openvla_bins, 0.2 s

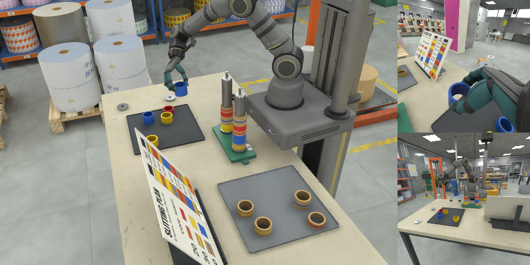R -72 -178 1335, 43 90 5, -78 40 -48, 42, tips 13 10 104, 18 65 105, 3 65 105. Base. Camera 1646, -5 -81 -59

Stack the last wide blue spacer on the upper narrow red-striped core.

153 107 109 128 120 122 86 128 128 128 128 128 128 128 128 128 128 128 128
